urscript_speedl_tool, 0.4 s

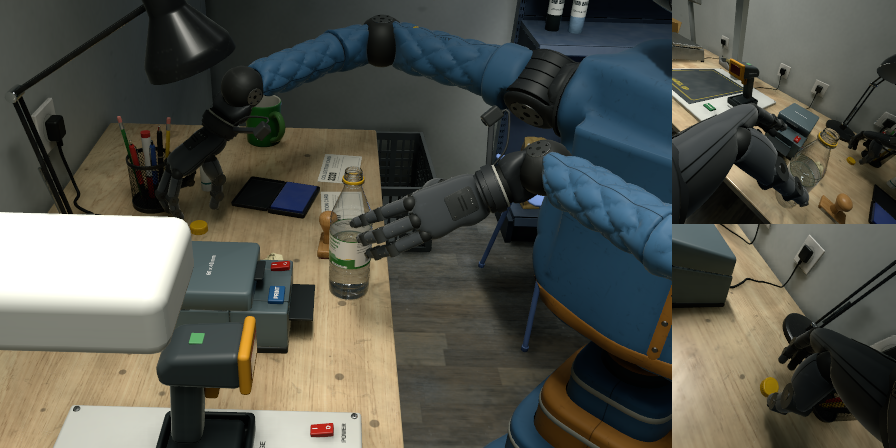R -228 621 1030, 0 100 0, -88 0 -48, 49, tips 17 14 124, 27 80 125, 6 79 124, -13 41 67. L 85 505 826, -61 57 54, 66 0 75, 92, tips 17 8 123, 28 -100 125, 6 -101 125, -18 -102 121. Camera 673, 1 53 85, 100 -2 0

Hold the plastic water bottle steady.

speedl(in_tool([-0.002, -0.001, 0.009, 0.00, 0.00, 0.00]), a=5) # right
rq_move(126) # right
set_thumb([0.000, 0.000, 0.000]) # right
set_index([0.000, 0.000, 0.000]) # right
set_middle([0.000, 0.000, 0.000]) # right
set_ring([0.000, 0.000, 0.000]) # right
speedl(in_tool([0.001, 0.001, 0.004, 0.00, 0.00, 0.00]), a=5) # left
rq_move(13) # left
set_thumb([0.000, -0.008, 0.000]) # left
set_index([0.000, 0.004, -0.001]) # left
set_middle([0.000, 0.005, -0.001]) # left
set_ring([0.001, 0.006, 0.000]) # left
